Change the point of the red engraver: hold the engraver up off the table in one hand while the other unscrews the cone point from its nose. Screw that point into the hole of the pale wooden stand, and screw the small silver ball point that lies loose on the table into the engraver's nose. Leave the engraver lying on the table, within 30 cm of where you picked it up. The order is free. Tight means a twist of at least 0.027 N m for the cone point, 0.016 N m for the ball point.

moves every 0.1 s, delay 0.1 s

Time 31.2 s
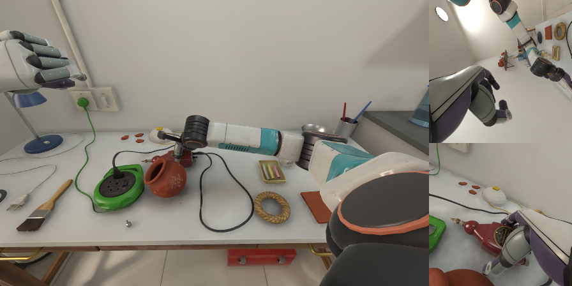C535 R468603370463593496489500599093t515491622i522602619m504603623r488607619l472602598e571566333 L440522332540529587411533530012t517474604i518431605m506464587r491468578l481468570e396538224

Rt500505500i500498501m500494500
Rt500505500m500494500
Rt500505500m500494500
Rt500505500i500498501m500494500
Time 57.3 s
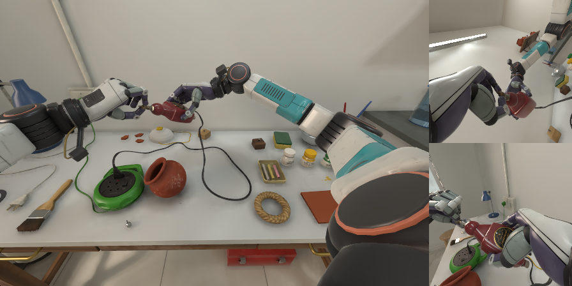C535 R474556373441562449425480563067t515511623i520594622m503592623r487594621l472600599e582555332 L459545355549547573439579490000t518465605i519442604m506464587r492469578l482468570e407544241

Lt500495496i501506496m500501496r500501496l501501497
Lt501493495i502509494m500502496l502501496
Lm500502496r500501496l502501496
Lm500502496r500501496l502500496
R501498500500500501500 Lt500496498i501506497m500502496r500501496l501501496
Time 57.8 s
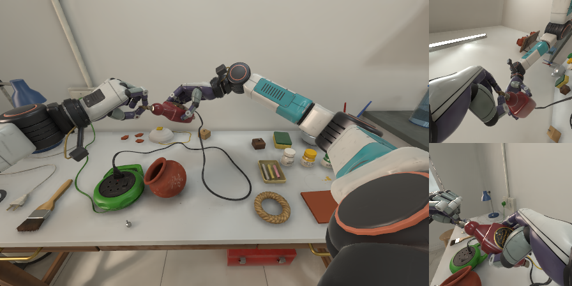C535 R474556373441562449425480563067t514511623i520594622m503592623r487594621l472600599e582555332 L459545355549548573439579490000t518464604i519443603m506466582r492470574l483469565e407544241

Lt500498499i501505498m500501496r500501496l501501496
Lm500501496r500501496l501501496
Lm500501496r500501496
Rt504548482i500483502r501494501l499499501 Lm500501496r500501496l500499498
hold
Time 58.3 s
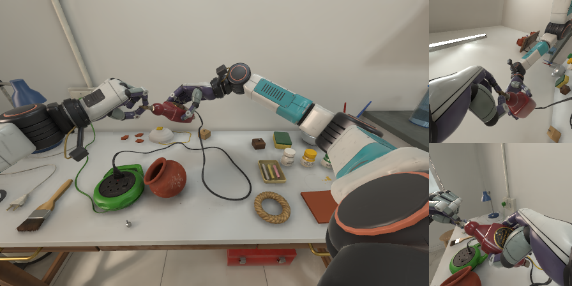C535 R474556373440562449425479563067t514511623i520594622m503592623r487594621l472600599e582555332 L459545355549547573439579490000t518464604i519442604m506468576r492471569l484470560e407544241

hold
L499499498496496494500m500499498r500500497
Rt505548481l500497501 L499499498492492487500
L499500499487487480500t500497497i501506496
L499501499483483475500t500496497i501507496m500500498r500500497l501500500
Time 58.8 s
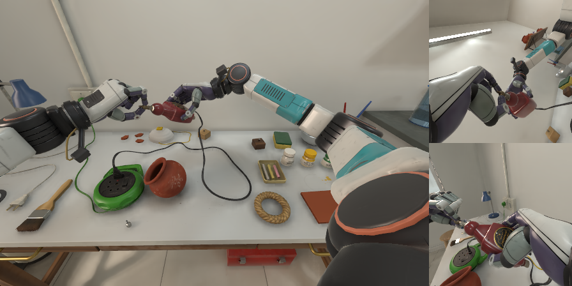C535 R474556373440562449425479563067t514511623i520594622m503592623r487594621l471599600e582555332 L459545355550547573448583482000t518464604i519442604m506467573r492472567l483469559e406546239

Rl500502499 L500501498481482472500t500497498i501506496
L500500498481482472500t500496497i501507496l500500499
L500501498481481472500t500495497m500500499
L500501498481481472500i502508495r499499498e505521496
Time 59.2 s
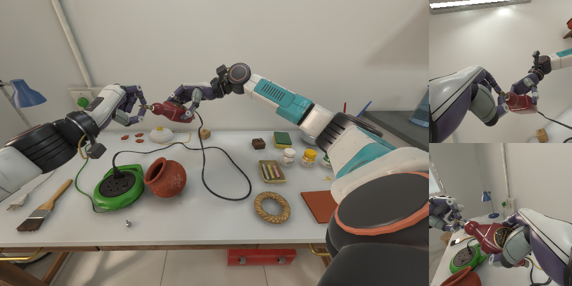C535 R474556373440562449425479563067t515511623i520594622m503592623r487594621l471600599e582555332 L458546355549547573498584446000t518464604i519443604m507467571r492472565l483469558e404556232

L500501498481481472500t500493496i502509494m500500499r499499498
L501500498481481472500l501500500
L501501498481482472500r500500498
L501500498481482473500e515508515
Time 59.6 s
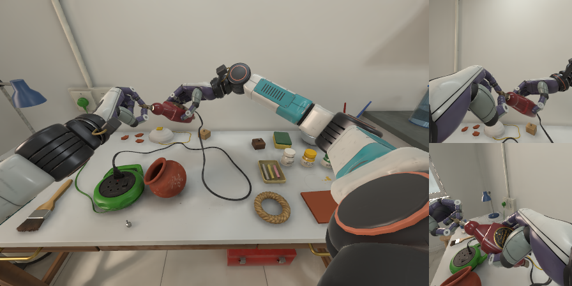C535 R474556373440562449425479563067t515511623i521594622m503592623r487594621l471600599e582555332 L458546354549547573542560432000t518463604i519443604m507467571r492471564l483469557e408563233

L501500498480481473500
L501499498480481473500
L502500498480481472500e520497523
L502500499481481472500
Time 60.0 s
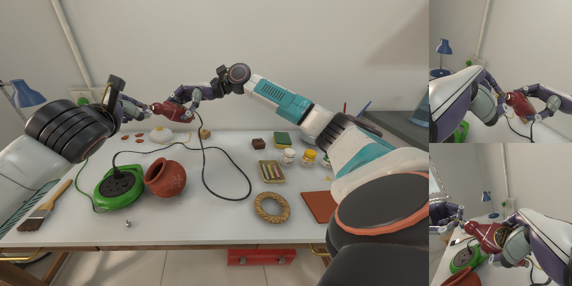C535 R474556373440562449425479563067t515511623i521595622m504592623r487594621l471600599e582555332 L459547353550547573577514438000t518463604i519443604m507467570r492471564l483469556e415566241

L502499499481481473500e517487523
L502500498480482473500e506472520
L501498499480482473500t501494496i502507496m500500499e498459516
L501498499481482474500t501493495i502508495e497456512
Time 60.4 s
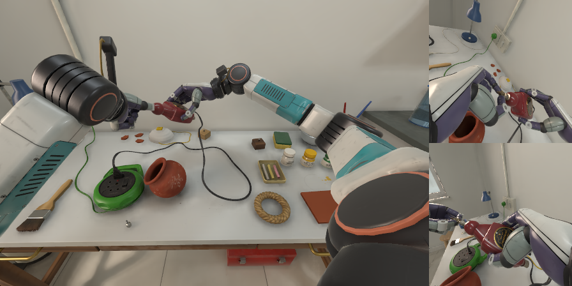C535 R474556373440561449425479563067t515511622i520594622m504592623r487594621l471600599e582555332 L460547353550547573586463465000t517463604i519444603m507467570r492471564l483469556e421559250

L501498499484485479500e497463507
L501498499488490484500t501492495e497472504
L499498498494495491500e496482500
L498498497
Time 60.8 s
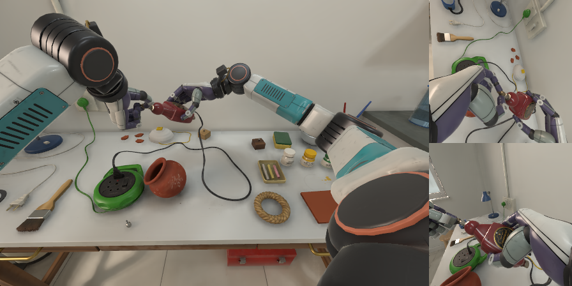C535 R474556373440561449425479563067t515511623i520595622m503592623r487594621l471600599e582555332 L460546353549548573571430497000t517463604i522444603m507467570r492471564l483469556e419542254

L498497496e496494498
L498498497
hold
hold
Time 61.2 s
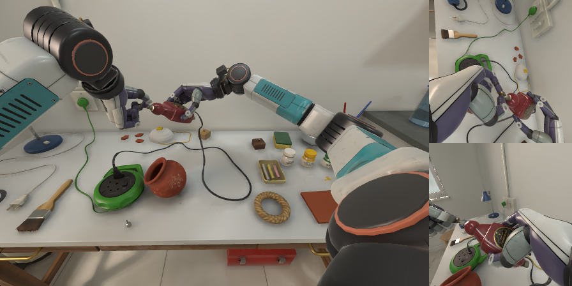C535 R474556373440562449425479563067t515511623i520595622m503592623r487594621l471600599e582555332 L460546352549548573571430498000t517463604i522444603m507467570r492471564l483469556e418541253

hold
Lt503492494
L499498498
L496495494
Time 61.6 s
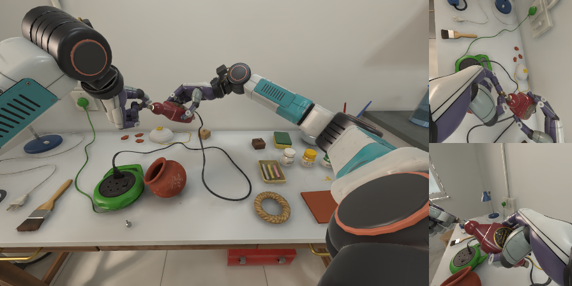C535 R474556373440562449425479563067t515511623i520595622m503592623r487594621l471600599e582555332 L459546352549548573571430498000t517463604i522444603m507467570r492471564l483469556e418541253

L492492488
L487489480499501501500
L483490475498503503500t502495496i498506497
L481498476496507506500t502496497i498505498
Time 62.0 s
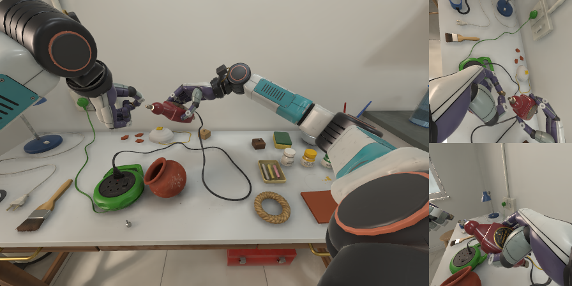C535 R474556373440561449425479563067t515511623i520595622m503592623r487594621l471600599e582555332 L455542345550549572572431498000t518463604i522444603m507467570r492471564l483469556e412540248

L481508481495510509500t502495496i499506497
L483513484494512510500t501496497i501505498
L485515485493513510500t498497500i500503499m500500501e489496487
L485515486493513511500t498496499i500504498
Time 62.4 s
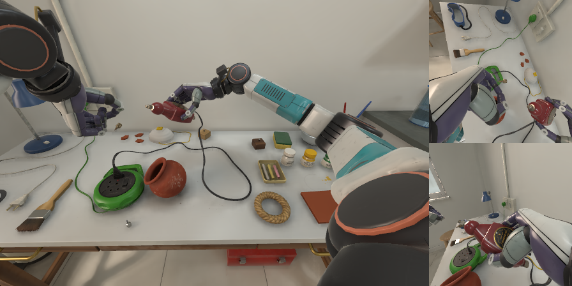C535 R474556373440561449425479563067t515511623i520595622m503592623r487594621l471600599e582555332 L448546338552559562579439492000t520460602i520448601m507467570r492471564l483469556e408540243

L489512488495510509500t499495498i501505497
L495506494t500494497i501506496
L499501498499501501500t500493497i501507496m500500499
Lt500492496i500507495
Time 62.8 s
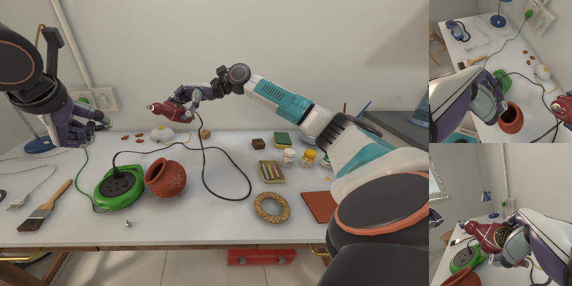C535 R474556373440562449425479563067t515511623i520595622m503592623r487594621l471600599e582555332 L443551333552569550584447485000t518459602i521449602m507468570r492471564l483469556e405539239

Lt500495498i499504498m500501498r500500497l500500498
Rt502547482l501499500 Lt500499500i499500499m500500499r500500498l501500500
Lt500499500m500500503r499499500l501500503
L500500499500501501500t500501500i500499499r499500502l500499504
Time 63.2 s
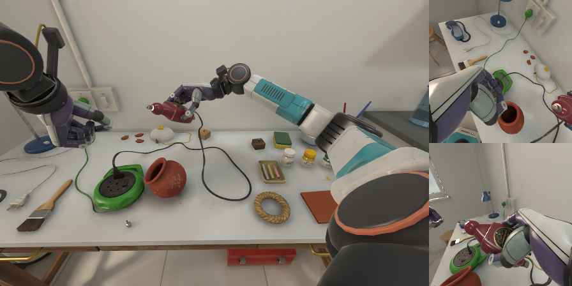C535 R474556373440561449425479563067t515511623i520594622m503592623r487594621l471600599e582555332 L443551333552570549584448485000t518459603i520448602m507468569r492471563l483469555e405539239

L500502497500502502500t500505502i500495501r499499505l500500505
L500504495499504504500t499511502i498487503m500498508r500499506l500499509
L501507492498507507500t499513501i497483503m500497513r500498511l500499508
L501509490497509509500t500511499i498487502m500496513l500500506
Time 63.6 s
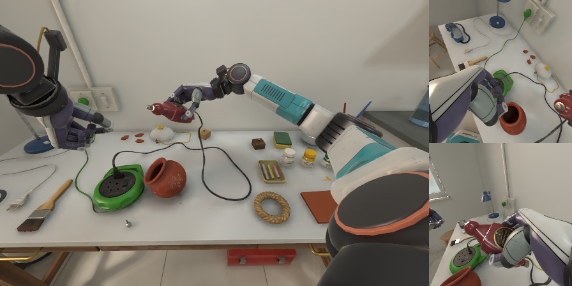C535 R474556373440562449425479563067t514511622i520594622m503592623r487594621l472599599e582555332 L443553332552572547585450483000t517464605i520443603m507467573r492471568l482469560e405539238

L501512488496511510500r499499506l500500503
L501513488496512511500l500499505
L501513487496512512500t500501500
L501513487496512512500
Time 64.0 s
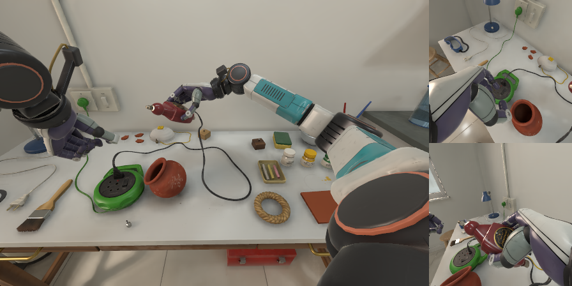C535 R474556373440561449425479563067t514511622i520594622m503592623r487594621l472599599e582555332 L443558327547581535588462471012t517474604i518430605m507464586r491469577l482468567e403539237

L501514487496512512500
L501514487496512512500
L502513487496512512500i500501500l500500501
Rt504548482 L502513487496513512500
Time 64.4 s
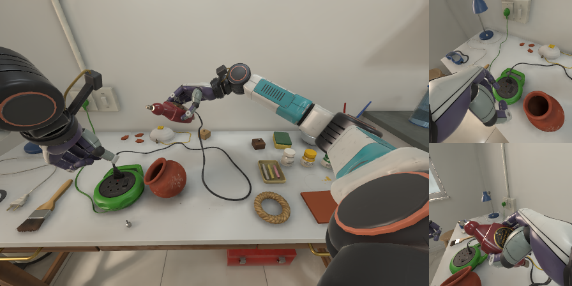C535 R474556373440561449425479563067t514511622i520594622m503592623r487594621l472599599e582555332 L443566320534592520586478455013t517474604i518430605m507464586r491469578l482468570e402538234

L502514487496513512500
L502514487496512512500
L502514487496512512500e497495496
L502515487496512512500
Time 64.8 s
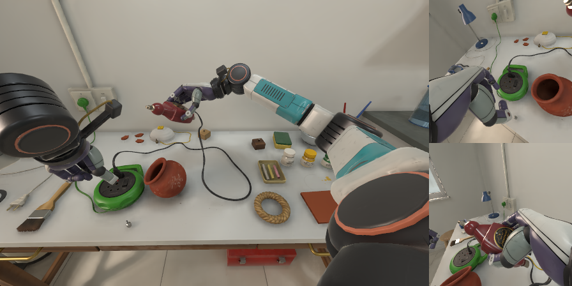C535 R474556373440561449425479563067t514511622i520594622m503592623r487594621l472599599e582555332 L444572315521597510580488442012t517474604i518430605m507464586r491469578l482468570e401538233

L503520486496512512500
L504526488496511510500
L505532491497508508500
L506535494498505505500
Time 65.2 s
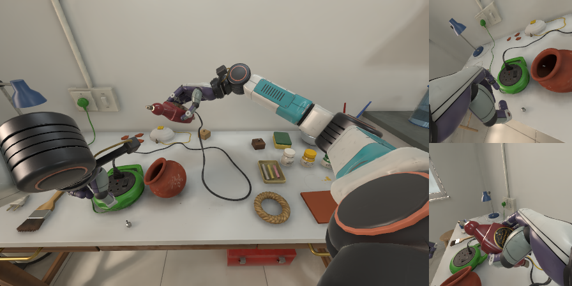C535 R474556373440561449425479563067t514511622i520594622m503592623r487594621l472599599e582555332 L444581309505600502570498428012t517474604i518431605m507464586r491469578l482468570e400538232

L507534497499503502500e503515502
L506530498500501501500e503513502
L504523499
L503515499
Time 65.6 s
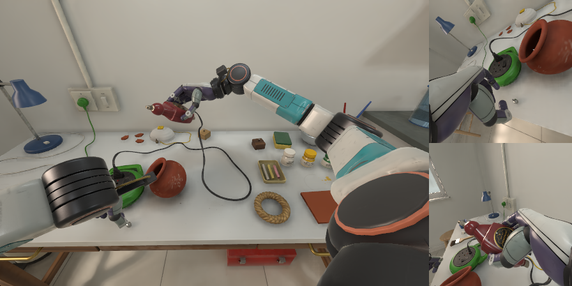C535 R474556373440561449425479563067t514511622i520594622m503592623r487594621l472599599e582555332 L447597307500600499566500425012t517474604i518431605m507464586r491469578l482468570e402546233

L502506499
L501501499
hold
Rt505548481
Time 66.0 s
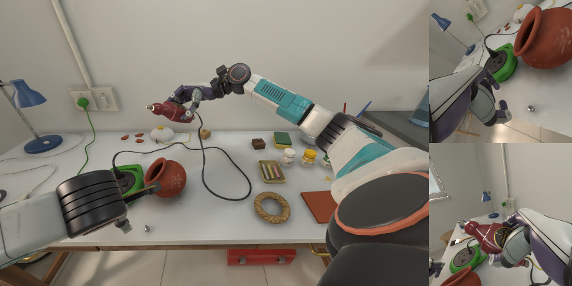C535 R474556373440562449425479563067t514511622i520594622m503592623r487594621l472599599e582555332 L447600307500600500566500425012t517474604i518431605m507464586r491469578l482468570e402547233

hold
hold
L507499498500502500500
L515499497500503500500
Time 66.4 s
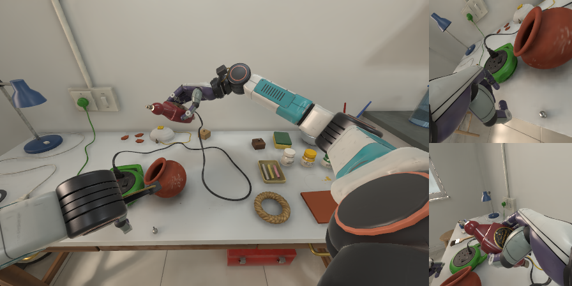C535 R474556373440562449425479563067t515511622i520594622m503592623r487594621l472599599e582555332 L447600307500600500566500425012t517474604i518431605m507464586r491469578l482468570e402547233

L523499496500504500500
L527499495501505500500
L524500495501504500500e508500511
L518500496500503500500
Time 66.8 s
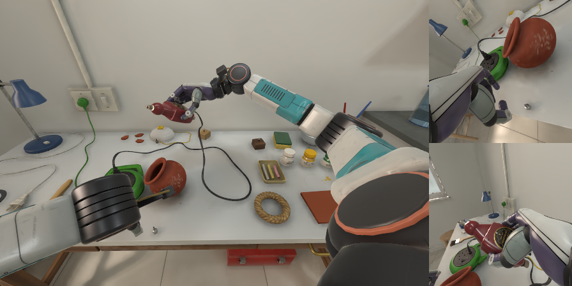C535 R474556373440562449425479563067t515511622i520594622m503592623r487594621l472599599e582555332 L456600306500600500561500421012t517474604i518431605m507464586r491469578l482468570e405549236

L509499498
hold
hold
hold
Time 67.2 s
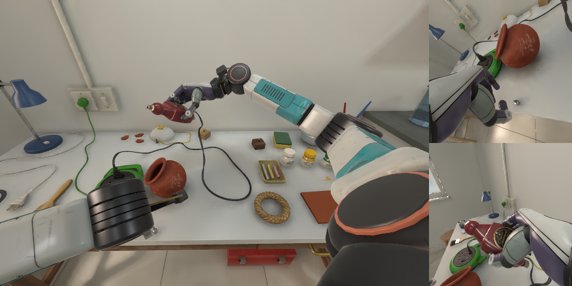C535 R474556373440562449425479563067t515511622i520594622m503592623r487594621l472599599e582555332 L461600305500600500559500420012t517474604i518431605m507464586r491469578l482468570e407548239

hold
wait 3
L505502498
L510505497
L512508496
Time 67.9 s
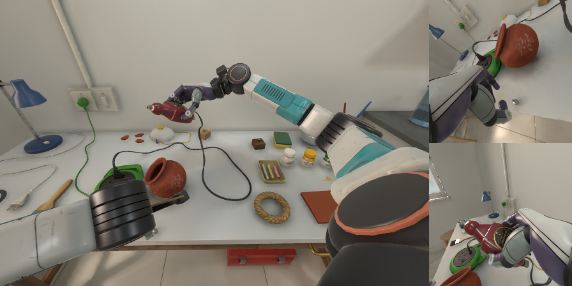C535 R474556373440562449425479563067t515511622i520594622m503592623r487594621l472599599e582555332 L462601305500600500559500420012t517474604i518431605m507464586r491469578l482468570e407549239

L510510496
L506511497
L502512499
L501513500
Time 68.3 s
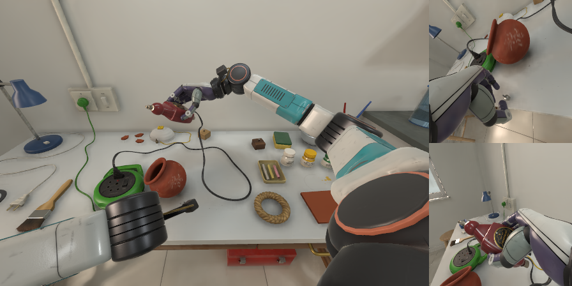C535 R474556373440562449425479563067t515511622i520594622m503592623r487594621l472599599e582555332 L466605304500600500559500420012t517474604i518431605m507464586r491469578l482468570e409552241

L501513500
L500510499
L500506499
L500503499
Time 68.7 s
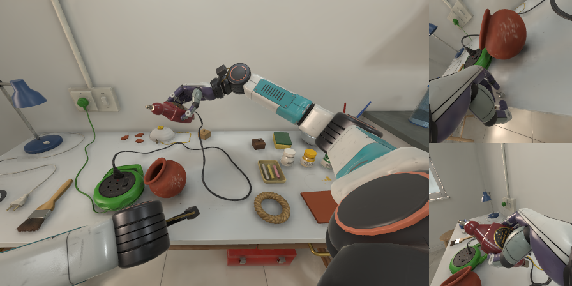C535 R474556373440562449425479563067t515511622i520594622m503592623r487594621l472599599e582555332 L466611304500600500559500420012t517474604i518431605m507464586r491469578l482468570e410555241

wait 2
Lt500499500i500501500
Lt500495500i500505500
hold
Li500505500
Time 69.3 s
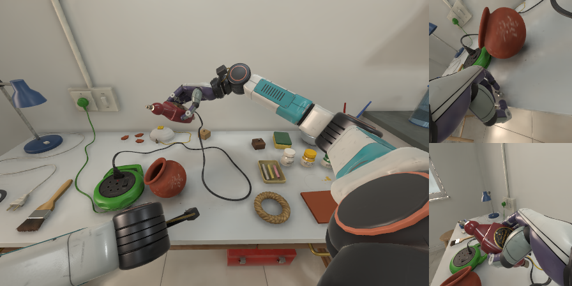C535 R474556373440562449425479563067t515511622i520594622m503592623r487594621l472599599e582555332 L466611304500600500559500420009t517472604i518433605m507464586r491469578l482468570e410556240

Li501505499
Lt501498500i501505499
Li501505499
Lt500497500i500505499
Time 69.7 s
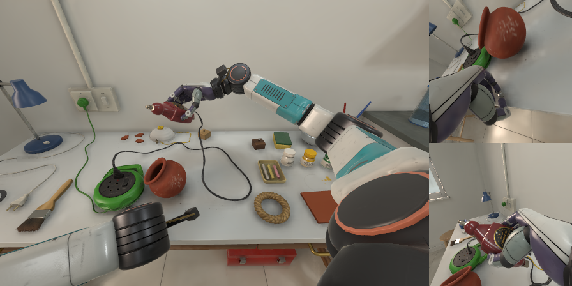C535 R474556373440561449425479563067t515511622i520594622m503592623r487594621l472599599e582555332 L466611304500600500559500420002t518469604i519439604m507464586r491469578l482468570e410556240

Lt500497500i501504499
Lt500496500i501504499
Lt500500499i500501500
Lt500498498i500503498m500501499r500500498l501500499
